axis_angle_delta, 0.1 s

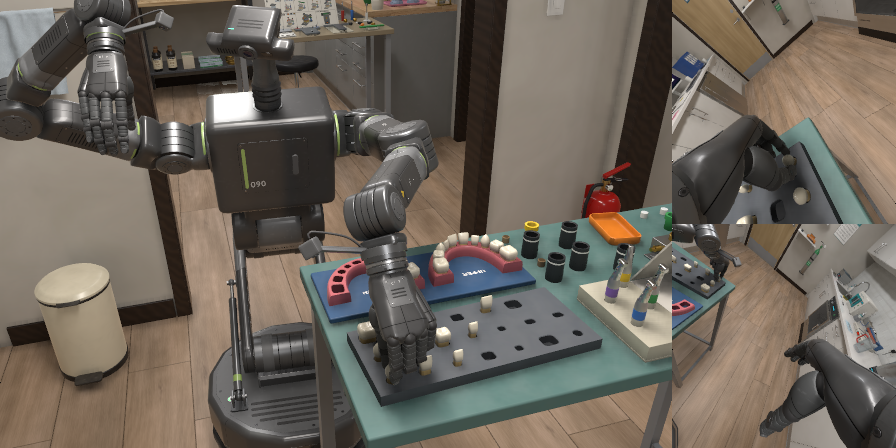R 379 -257 286, 0 0 -100, 100 0 0, 96, tips 15 -12 123, 21 106 124, 4 106 125, -13 107 122, -28 104 102. L 772 119 41, 0 0 -100, -99 -15 0, 7, tips 15 -29 125, 16 -59 126, 6 -43 74, -10 -40 66, -22 -39 59. Base. Camera 1396 -35 617, -87 12 -47, 15 99 -4

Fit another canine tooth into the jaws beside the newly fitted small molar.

right thumb: 0.0 0.0 0.0
left position: 0.0 -0.1 0.0; gripper: 0.0; thumb: 0.1 -1.1 -0.4; index: 0.1 1.1 -0.4; middle: 0.0 0.0 -0.3; ring: 0.0 0.0 -0.3; little: 0.1 -0.1 -0.2
base: 0.0 0.0 0.0
